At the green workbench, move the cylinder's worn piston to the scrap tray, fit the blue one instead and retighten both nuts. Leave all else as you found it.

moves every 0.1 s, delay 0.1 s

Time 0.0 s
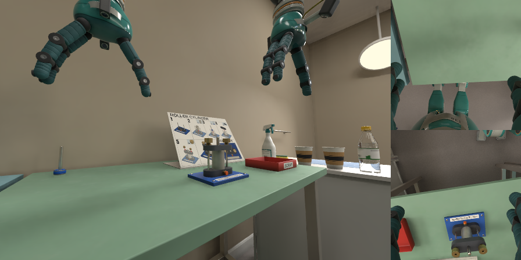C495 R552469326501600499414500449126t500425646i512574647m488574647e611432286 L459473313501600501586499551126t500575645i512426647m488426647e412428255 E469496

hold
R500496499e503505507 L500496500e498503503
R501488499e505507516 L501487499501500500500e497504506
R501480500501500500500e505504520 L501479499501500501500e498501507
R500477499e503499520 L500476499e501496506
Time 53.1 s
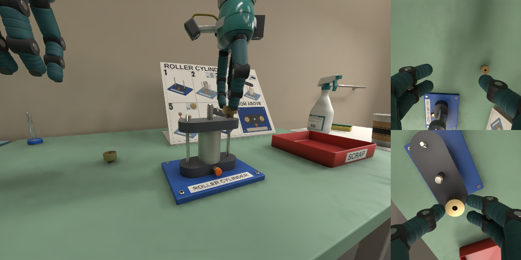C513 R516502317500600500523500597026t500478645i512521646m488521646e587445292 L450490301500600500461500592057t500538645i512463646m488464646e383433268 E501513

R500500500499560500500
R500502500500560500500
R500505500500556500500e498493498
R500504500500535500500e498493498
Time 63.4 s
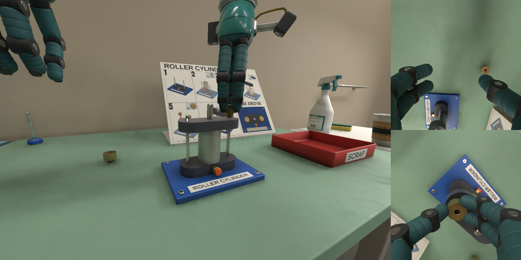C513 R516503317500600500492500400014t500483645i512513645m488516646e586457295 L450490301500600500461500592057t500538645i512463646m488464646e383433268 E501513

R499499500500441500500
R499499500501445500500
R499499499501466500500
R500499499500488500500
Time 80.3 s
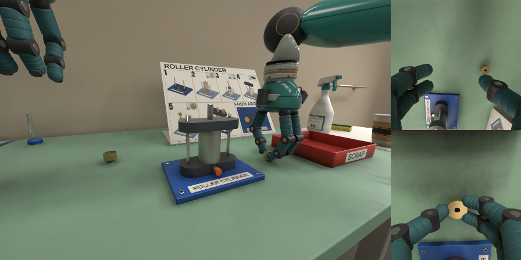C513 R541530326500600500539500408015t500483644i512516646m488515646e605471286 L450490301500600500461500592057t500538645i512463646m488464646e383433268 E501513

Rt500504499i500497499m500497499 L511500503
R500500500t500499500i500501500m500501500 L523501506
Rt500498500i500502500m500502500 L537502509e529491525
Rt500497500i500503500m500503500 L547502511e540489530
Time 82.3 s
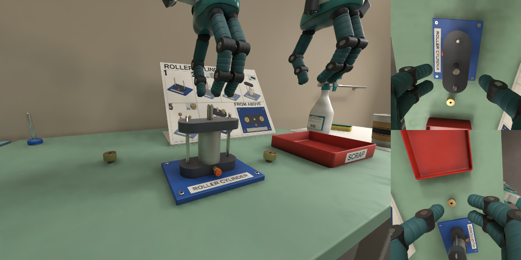C513 R559490325500600500523500403029t500476645i512523647m488523647e613452277 L507495313500600500461500592057t500538645i512463646m488464646e434431295 E501513

hold
hold
R500501501
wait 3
L500504500
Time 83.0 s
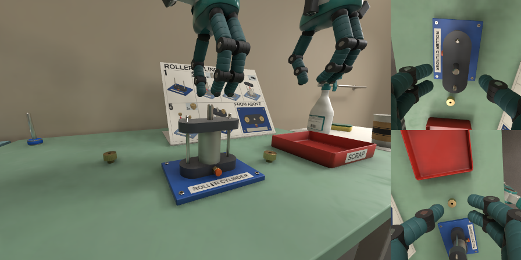C513 R559490325500600500523500403029t500476645i512523647m488523647e613452277 L507495313500600500461500592057t500538645i512463646m488464646e434431295 E501513

L500509500501501500500
L500516500
L500521500
L500524500
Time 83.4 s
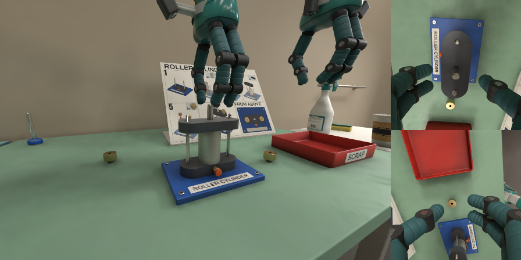C513 R559490325500600500523500403029t500476645i512523647m488523647e613452277 L507501313500600500462500592057t500538645i512463646m488464646e434434297 E501513

L499523500
L500517500e503504502
L500510500
hold
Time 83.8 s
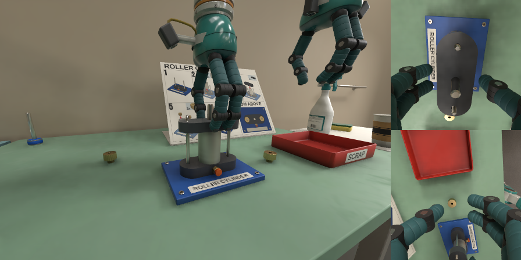C513 R559490325500600500523500403029t500476645i512523647m488523647e613452277 L507509313500600501462499593057t500538645i512463646m488464646e435436298 E501513

L500501500
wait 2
Lt500492500i500508500m500508500
Lt500488500i500512500m500512500
Lt500488500i500512500m500512500
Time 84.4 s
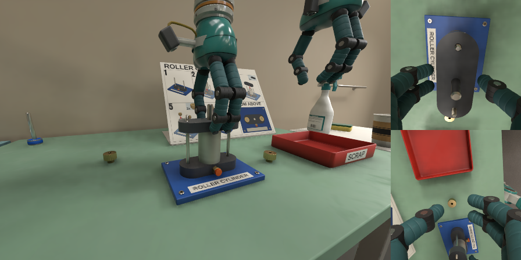C513 R559490325500600500523500403029t500476645i512523647m488523647e613452277 L507509313500600501462499592050t500534645i512467646m488467647e435436298 E501513

Lt500498500i500502500m500502500
Lt500491497i500506498m500507498
Lt500482494i500512496m500513496
Lt500479492i500515495m500516495
Lt500478493i500517496m500518495
L500496500
L500489500
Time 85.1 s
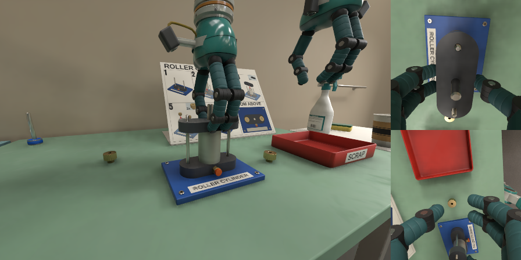C513 R559490325500600500523500403029t500476645i512523647m488523647e613452277 L507509313500600501462500592040t500529645i512471646m488471646e435436298 E501513

L500483500
L500481500
L500481500
L500481500
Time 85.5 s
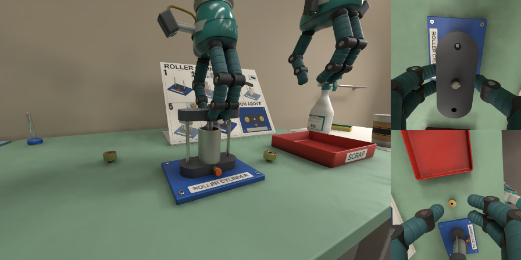C513 R559490325500600500523500403029t500476645i512523647m488523647e613452277 L507503313500600501462500592040t500529645i512472646m488472646e434434297 E501513

L500482500
L500482500
L500486500
hold
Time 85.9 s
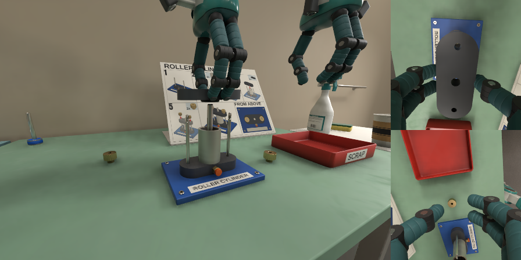C513 R559490325500600500523500403029t500476645i512523647m488523647e613452277 L507495313500600501462499592040t500529645i512472646m488472646e434430295 E501513

hold
hold
R490500497500499500500i500498499m500498499 L491496498
R477501494500497500500t500505498i500494498m500494498 L481493495
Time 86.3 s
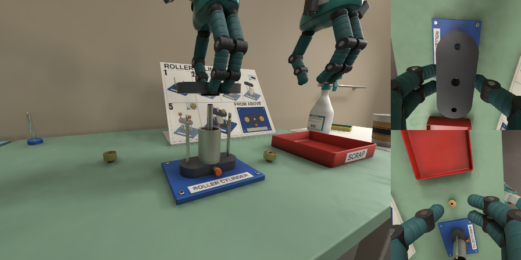C513 R559490325500600500523500403029t500476645i512523647m488523647e613452277 L507494313500600501462500592040t500529645i512472646m488472646e434430295 E501513

R463502492500496500500t500502501i500497500m500497500 L467497492
R454503490500496500500t500504499i500497499m500497499e476498519 L457505490499500500500
R450503488500496500500t500511497i500492498m500491498e472496520 L453512489
R449503487500497500500t500502500i500499500m500499500 L453517488
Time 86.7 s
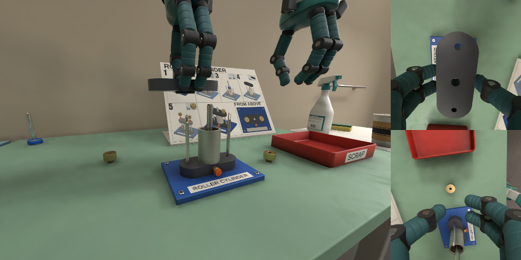C513 R542491321500600501529501404021t500480644i512518646m488518646e603452286 L491494310500600500462500592040t500529645i512472646m488472646e416430291 E501513

R449504488499497500500t500506498i500495499m500495499 L455523488
R449504489500496500500t500495503i500504502m500505502 L459527490e463509485
R450507488500496500500t500495502 L463534491
R453507488500496501500 L468538492
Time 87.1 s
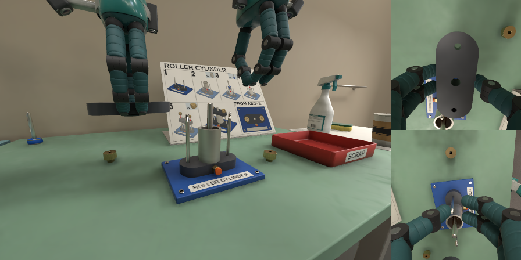C513 R523492317501600500533500406012t500485643i512515645m488515645e591451293 L474503306500600500462500592040t500529645i512472646m488472646e403433286 E501513

R463508491500497501500 L476542494
R474508495500497500500e479500506 L484543496500499500500
R487506497 L492536497
L497526498
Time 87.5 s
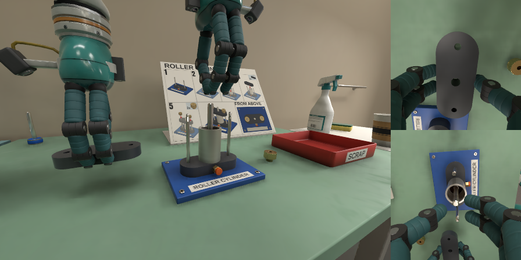C513 R505496313501600500538500408021t500480645i512518647m488519647e576452298 L463523303500600500461500592040t500529645i512472646m488472646e394443285 E501513

L500516500
L500509500
L500504500
hold
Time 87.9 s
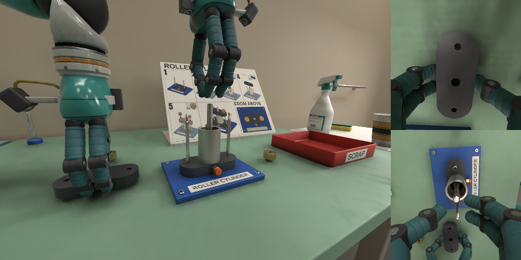C513 R505496313500600500538500408022t500480645i512518647m488519647e577452298 L462530303500600500461500592040t500529645i512472646m488472646e394446286 E501513

hold
R500504500 Lt500484496i500513497m500513497
R500508500 L500499500t500494499i500504499m500505499
R500511500 Lt500501500i500499500m500499500
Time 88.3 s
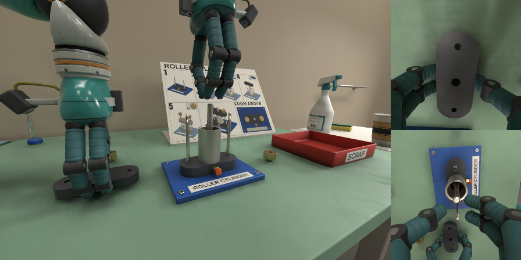C513 R505498313500600500538500408022t500480645i512518647m488519647e577453298 L462530303500600500461500592041t500529645i512471646m488471647e394446286 E501513

R500512501 Lt500502500i500498500m500498500
R499513500 Lt500503500i500497500m500497500
R499512500 L500498501t500504500i500496500m500496500
R500510500 L500494500t500504500i500496500m500496500
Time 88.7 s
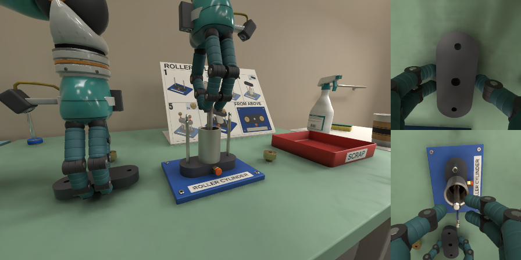C513 R505503313500600500539500408022t500480645i512518647m488519647e577455298 L462530303500600500461500592046t500532645i512469647m488469647e394446286 E501513

R500508500 L500490500
R500504500 L500488500
L500488500
L500492500
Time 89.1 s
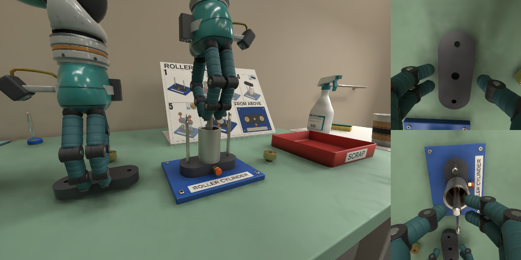C513 R505506313500600500539500408022t500480645i512518647m488519647e577457298 L462525303500600500461500592053t500535645i512466646m488466647e393444285 E501513

hold
hold
hold
Rt500505500i500495500m500494500 L494492504t500492500i500508500m500508500
L486483508t500488500i500512500m500512500e491491488
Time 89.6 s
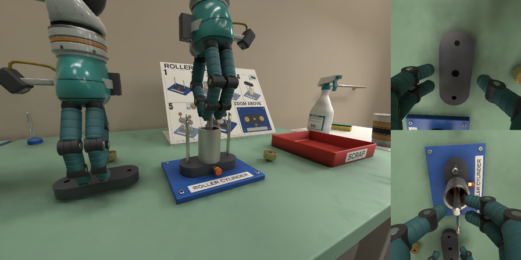C513 R505505313500600500539500408022t500480645i512518647m488519647e577457298 L462524303500600500461500592053t500535645i512466646m488465647e393443284 E501513

Rt500505500i500494500m500494500 L474480516t500488500i500512500m500512500
Rt500505500i500494500m500494500 L464482523t500499500i500501500m500501500
Rt500505500i500494500m500494500 L458484527t500496499i500504499m500504499
Rt500505500i500494500m500494500 L455487527t500499500i500501500m500501500
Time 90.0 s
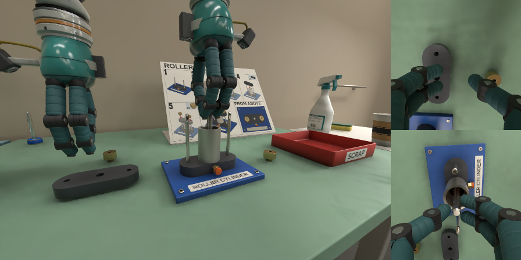C513 R505505313500600500538500408009t500486645i512512647m488512647e577457299 L452516310500600500461500592031t500524645i512476647m488476647e386441277 E501513

Rt500505500i500497500m500494500 L455489528t500495499i500504499m500504499
Rt500502499i500497499m500498499 L455491528t500494499i500505499m500505499e489502487
Rt500505497i500494497m500497498 L454491528t500498500i500502500m500502500e493499490
Rt500507496i500491496m500496497 L454492528
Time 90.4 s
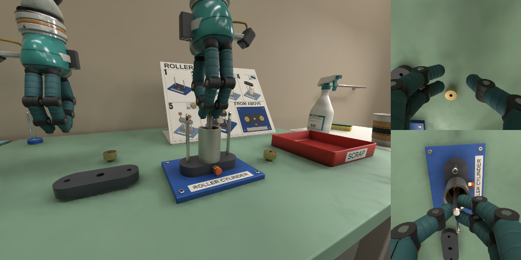C513 R505505313500600500538500408001t500489646i512510648m488506647e577457298 L430511323500600500461500592023t500520644i512480646m488480646e378442269 E501513

Ri500492496 L454492529t500497500i500502500m500502500
R500499500t500508497i500491496m500496498 L455493529t500501500i500499500m500499500
R500492500t500507497m500498499 L455493528t500497500i500502500m500502500
R500485500 L455494528t500500501i500500501m500500501
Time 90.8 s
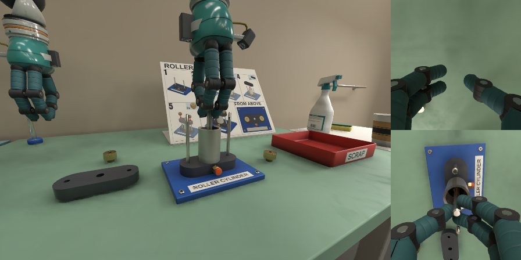C513 R505505313500600500539500408000t500491645i512509647m488502644e577457298 L412507334500600500461500592021t500519645i512481646m488481646e378444268 E501513

R500482500 L454494529t500497500i500502500m500503500
R500482500 L454494529t500502500i500500501m500500501
R500481500 L455495529t500502500
R500481500 L457495527500500501500m500499500
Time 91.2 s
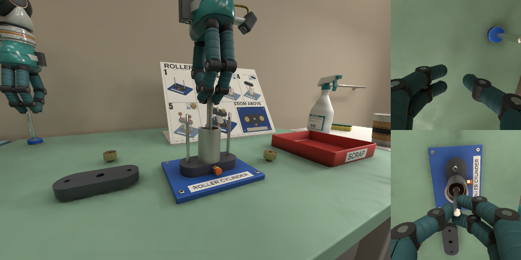C513 R505497313500600500538500408000t500491645i512509647m488502644e576453298 L390504348501600500461500592020t500518645i512481647m488481647e382447275 E501513

R500481500e500487497 L465496523
R500481500e501481495 L475497517
R501482500e501478494 L487499509
R500482500e500483495 L496500503
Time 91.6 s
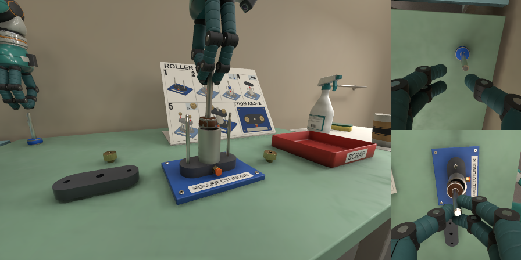C513 R505490313500600500539500408000t500491645i512509647m488502644e576448297 L377503356500600500461501592022t500520645i512481647m488481647e389450283 E501513

R500482500e498489497
R500482499500499501500e498491498
R500490500e499495499
R500496501500500500500
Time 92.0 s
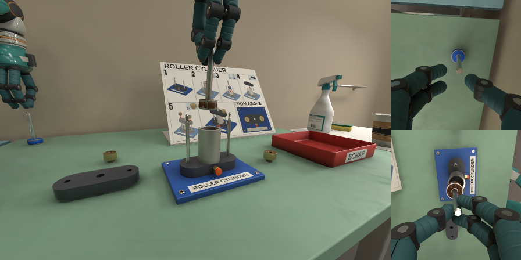C513 R505482313499600500539500408000t500491645i512509647m488502644e575442295 L376503357500600500461500592022t500520645i512481647m488481647e389450284 E501513

R500500500
hold
R502500500 L500500501
R510500504500503500500 L501503504
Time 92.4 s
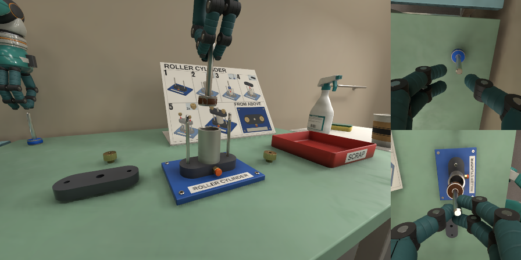C513 R505482313500600500539500408000t500491645i512509647m488502644e575442295 L376503357500600500461500592022t500520645i512481647m488481647e389450284 E501513

R520500508500505500500 L502508506
R532501512500505500500 L502511505
R541502516500506500500 L500513502
R546504518500506500500 L500513500
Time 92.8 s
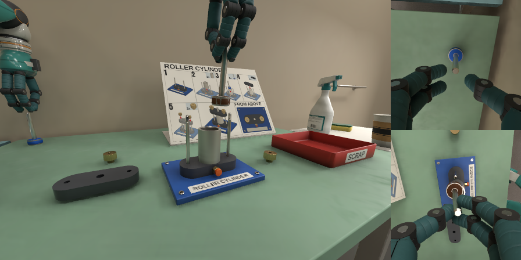C513 R513482316500600500534500406000t500491645i512509647m488502644e582443293 L376506359500600500461500592022t500520645i512481647m488481647e391452286 E501513

R547505518500506500500e533505487 L500512500
R547506518500505499500e531504485 L500511499
R547507518500505499500e528505485 L500508499
R547508518500506500500e527505485 L499503500
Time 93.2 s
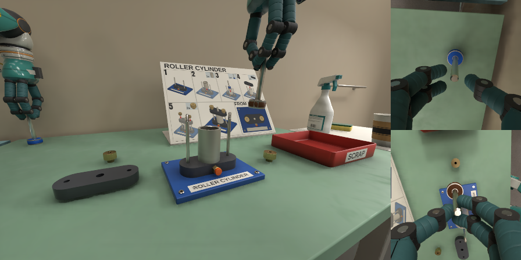C513 R536484325500600500525500403000t500491645i512509647m488502644e599446286 L376512359499600500461500592022t500520645i512481647m488481647e390454285 E501513

R547509518500506500500
R547509518500506500500
R547511518500506499500
R546512518500506499500
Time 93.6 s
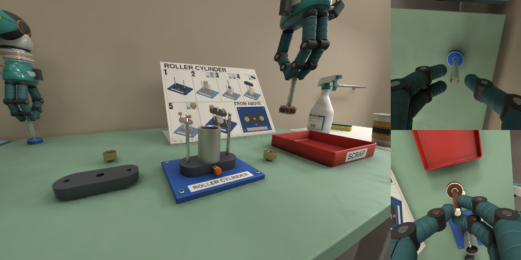C513 R554488331499600500517500401000t500491645i512509647m488502644e607448282 L376512359500600500461500592022t500520645i512481647m488481647e390454285 E501513

R545514517500506500500 L500500500
R543517516501505500500
R540520515501505499500e510505492
R528521511500506499500
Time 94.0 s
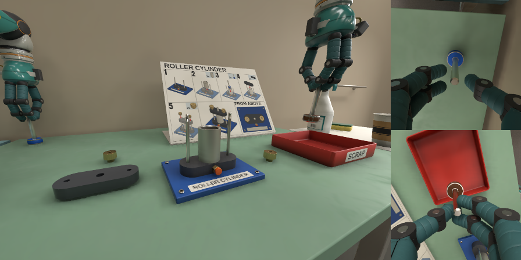C513 R574494339500600500508500400000t500491645i512509647m488502644e613452277 L376512359500600500461500592022t500520645i512481647m488481647e390454285 E501513

R516519507500506500500
R506512503
R502503500
R500500499
